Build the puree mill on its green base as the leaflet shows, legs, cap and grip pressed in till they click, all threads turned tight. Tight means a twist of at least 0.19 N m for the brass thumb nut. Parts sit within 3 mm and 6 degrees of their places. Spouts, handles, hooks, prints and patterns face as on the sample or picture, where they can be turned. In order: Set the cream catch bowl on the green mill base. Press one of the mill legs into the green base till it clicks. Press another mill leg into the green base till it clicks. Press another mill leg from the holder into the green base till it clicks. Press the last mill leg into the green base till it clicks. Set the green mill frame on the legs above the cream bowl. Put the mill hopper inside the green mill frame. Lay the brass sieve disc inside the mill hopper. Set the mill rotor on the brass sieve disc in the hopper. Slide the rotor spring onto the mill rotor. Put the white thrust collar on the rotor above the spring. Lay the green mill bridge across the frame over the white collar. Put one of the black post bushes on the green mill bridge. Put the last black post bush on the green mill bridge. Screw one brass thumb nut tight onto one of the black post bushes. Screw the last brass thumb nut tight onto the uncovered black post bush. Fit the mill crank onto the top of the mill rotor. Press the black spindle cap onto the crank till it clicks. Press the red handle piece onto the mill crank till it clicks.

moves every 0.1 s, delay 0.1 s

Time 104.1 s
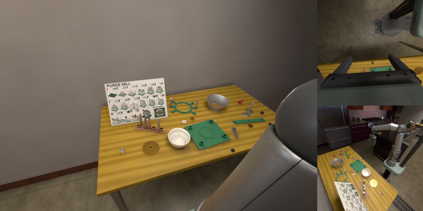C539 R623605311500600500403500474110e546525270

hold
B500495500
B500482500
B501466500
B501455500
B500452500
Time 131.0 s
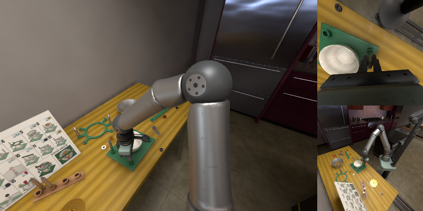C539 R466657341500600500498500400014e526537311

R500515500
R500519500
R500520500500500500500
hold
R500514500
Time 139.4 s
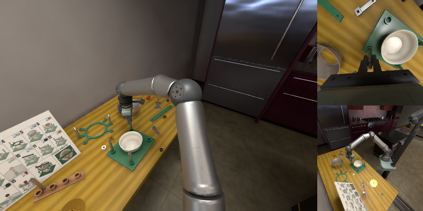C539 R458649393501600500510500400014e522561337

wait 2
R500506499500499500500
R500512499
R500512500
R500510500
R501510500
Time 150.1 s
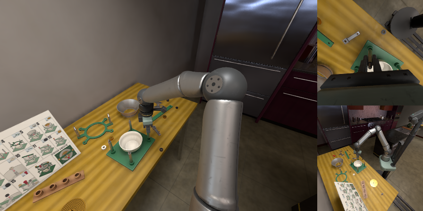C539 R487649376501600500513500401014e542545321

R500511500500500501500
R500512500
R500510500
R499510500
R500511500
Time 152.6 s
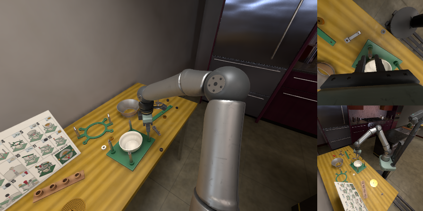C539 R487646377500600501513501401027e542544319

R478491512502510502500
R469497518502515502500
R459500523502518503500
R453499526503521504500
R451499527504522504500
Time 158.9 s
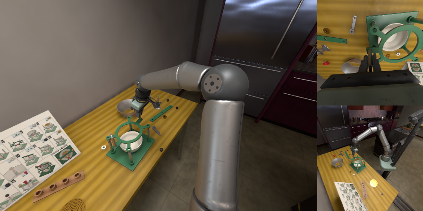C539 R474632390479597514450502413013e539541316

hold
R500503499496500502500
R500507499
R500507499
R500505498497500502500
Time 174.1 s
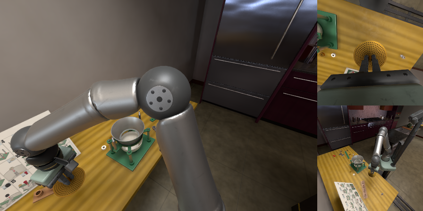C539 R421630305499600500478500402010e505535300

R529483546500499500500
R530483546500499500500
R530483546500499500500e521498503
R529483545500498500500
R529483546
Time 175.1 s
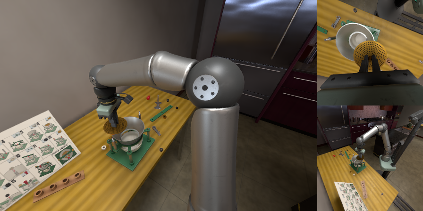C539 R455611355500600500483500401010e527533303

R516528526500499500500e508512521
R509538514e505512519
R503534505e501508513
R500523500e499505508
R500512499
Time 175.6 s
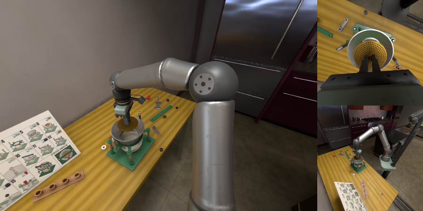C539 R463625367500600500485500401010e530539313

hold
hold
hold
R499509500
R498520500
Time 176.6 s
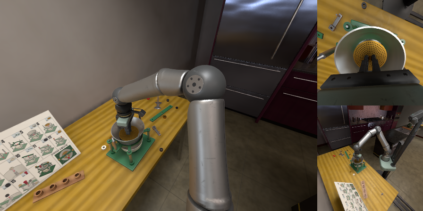C539 R462643367500600500485500401010e528543319

R500510500
R499508500
R500507500
R500505500
hold
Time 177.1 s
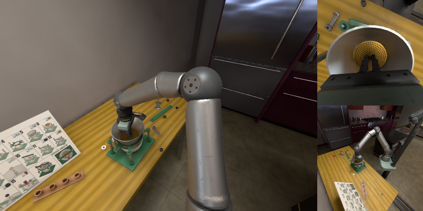C539 R462648367500600500485500401010e527545322

hold
R500500500500500500513
R500498500
R500489500
R500478500
R500468500e506491489
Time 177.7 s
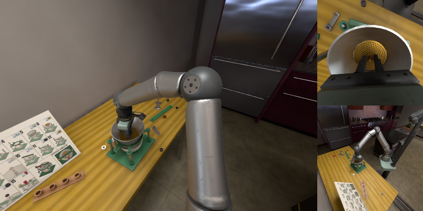C539 R462646367500600500485500401023e528544321

R500461500e507490487
R501454501
R501450504501498500500
R506456514502493499500
R510469524504488498500
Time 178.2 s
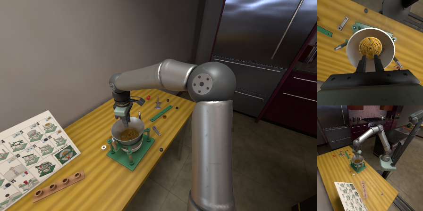C539 R462623368500600501486501401023e530538313

R514487534505485498500
R516501540506482498500
R518509545507480496500
R518511546508479495503
R518511547508478495500e508518522
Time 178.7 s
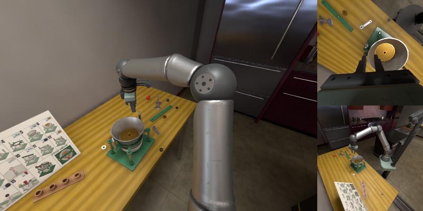C539 R470616387503599511517510402023e532542318

R519512548508478495500
R519512547507478494500
R518511546507479493500
R518511547508479492500
R518511547508479492500
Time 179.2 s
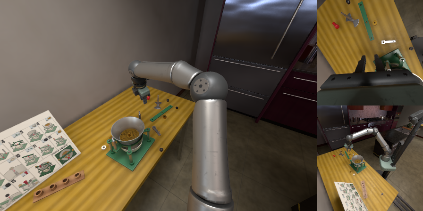C539 R481623413506596526557518420026e536553330

R518510547507479491500
R519511548507479490500
R518511547507480490500
R517510546507480490500e499528519
R517511545506481489500
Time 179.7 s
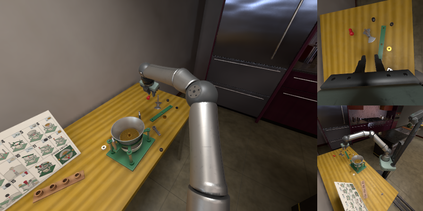C539 R491629439509591541586514451026e536565340

R516514541506483490500
R511523531505487492500
R508531522504491494500
R503530512
R501522503501499499500
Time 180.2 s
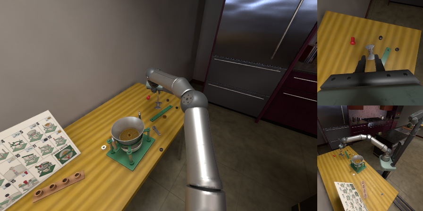C539 R499638457511586550597501477026e534580348

R500511500
hold
hold
hold
R501510506500499500500
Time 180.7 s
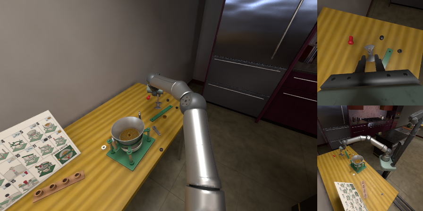C539 R500646459511585552598500479026e534582349

R503521513
R503529517
R503529517
R503524515
R502517511
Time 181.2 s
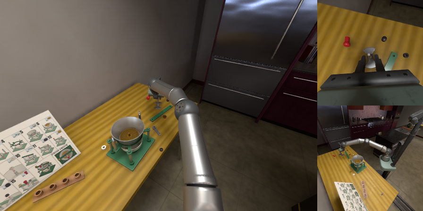C539 R501657466511585552598500480026e530594353

R501508505
hold
R500500500
R500500500500499500474
hold
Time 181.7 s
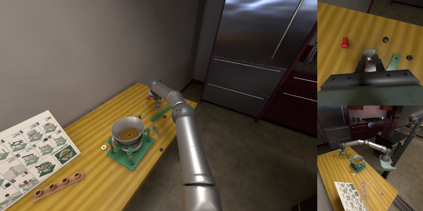C539 R501661469511585552598500480023e527599355

hold
hold
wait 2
R500487500
R500473500
R500457499e499485497
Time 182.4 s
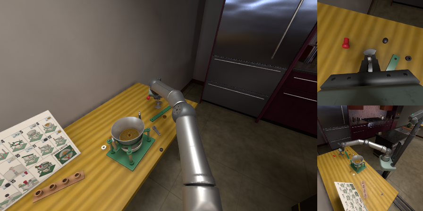C539 R502658469510585552598500481010e528598354

R499448497e499481495
R497444489500501500500e502470491
R492447479500503500500e506462487
R487457466500504500500
R483469455500505500500
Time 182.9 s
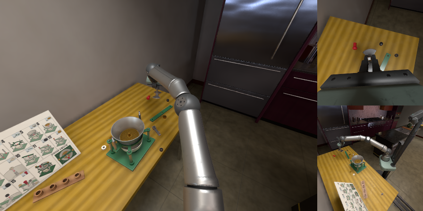C539 R500632464511585552598500479010e529584350

R482477449499506500500
R481480448499507500500
R480481447499506500500
R480481446499506500500e500466472
R480481446499507500500e498470473
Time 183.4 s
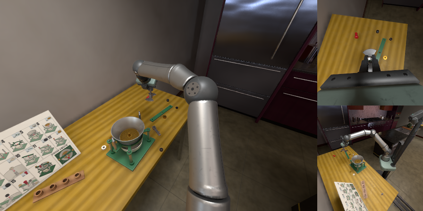C539 R488617434518584551595500467010e533558335

R479481447499507500500e495472472
R479480446500506500500e493473470
R479481446500506500500
R479480446499506500500
R479480447499506501500
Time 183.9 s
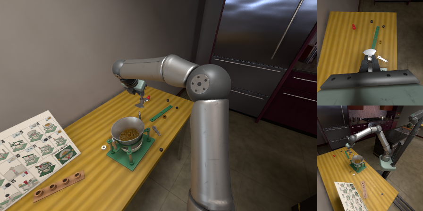C539 R477606404524584548590500456010e530542318

R479481447499506501500
R480483448499507500500
R480493450500506500500
R482505454500505500500e492494486
R487524467499504500500
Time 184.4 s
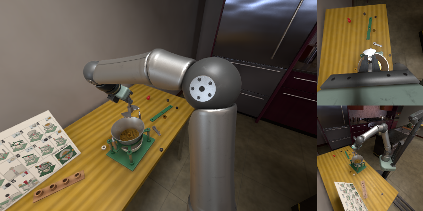C539 R467599378528585545585500447010e524533302

R492539482499503500500
R496537493
R498526498
R500513500
hold
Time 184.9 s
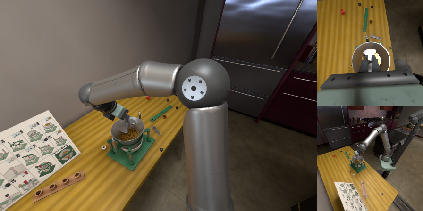C539 R463615368531585544582500443010e521534305

hold
hold
R500508500
R500517501499500500500
R500523501
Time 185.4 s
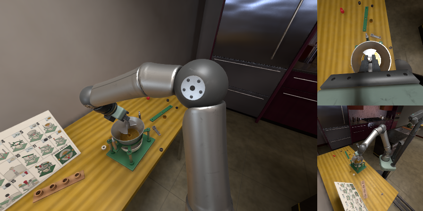C539 R463617368530585544582500443010e521535306

R500524501
R499519500
R500513500
R501510500
R500509500
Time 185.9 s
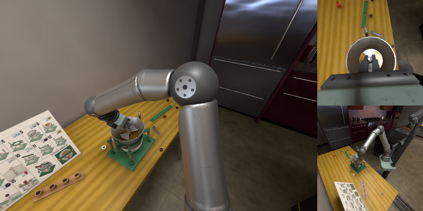C539 R463628368530585543582499443010e519538310

R499509500
R500510500
R500509499e500504507
R500508499
hold
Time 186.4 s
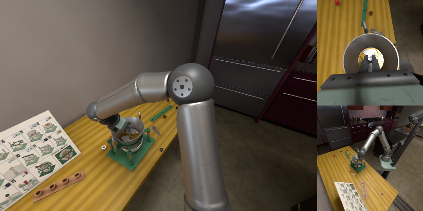C539 R463634368530585543582499443010e518540313

R500501500
hold
hold
R500500500500500500513
R500498500
R500489500
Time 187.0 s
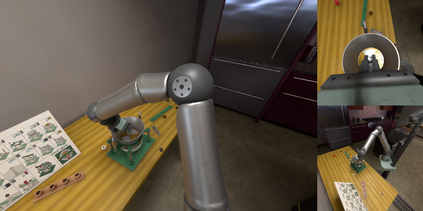C539 R463634368530585543582500443012e518540314

R500479500
R500474500
R500472500
R500470500
R500468499
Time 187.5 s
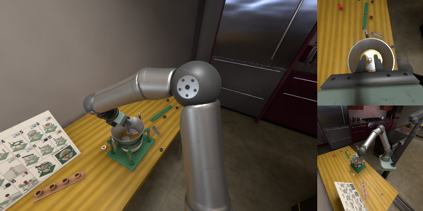C539 R463625368530585543582500443023e520536308

R499467499
R497469496
R491481487499500501500e500497494
R484496478497500502500
R479510471496501503500
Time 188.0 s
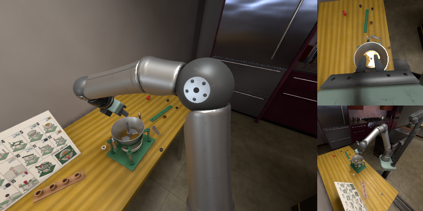C539 R461607365529585543582500443023e521533302

R474519464496501503503
R471524458495501503500
R468526455495501504500
R467526453494501505500
R467525453494501505500
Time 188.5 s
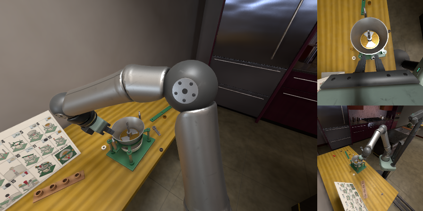C539 R448616347526590536581500442026e514535304

R467526453494501504500e477512511
R467526454495500504503e474514511
R467526454495500504500
R467525453494501504500
R467526453494501505500
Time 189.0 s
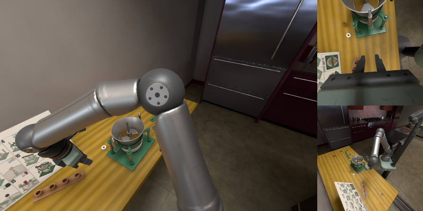C539 R427632319518595525581501441029e500541308

R467526454494501505500
R467525454494501504500
R467525454494501504503e466522500
R467525453494501505500e466523497
R467526453494501505500e465523493
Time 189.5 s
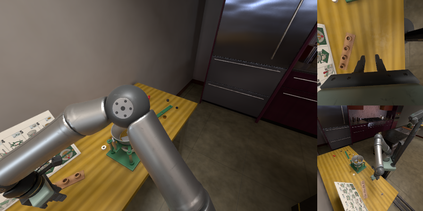C539 R409646293511598514579500439032e481552309

R467526453495500504500e466524489
R467525454495500504500e467525487
R470523457495501504500
R473520462495501504500
R480515471496501503500
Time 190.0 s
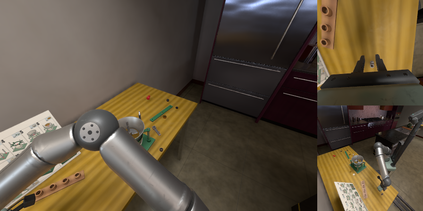C539 R390660267503600504578500438032e462565303

R487510482497500502500
R493505492
R498501498500500501500
hold
hold
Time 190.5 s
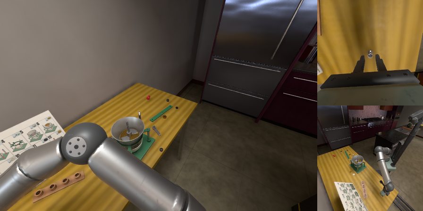C539 R384665258500600500578500437032e456571299

R500510500
R500520500
R500522499
R501516500
R501508500
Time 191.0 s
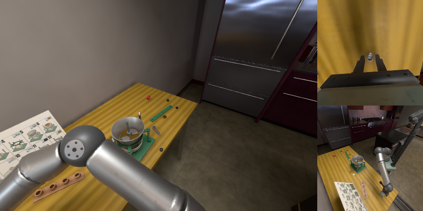C539 R384670258500600500578500437032e454573298

R500503500
hold
R500500500500500500497
hold
R500500500500500500497
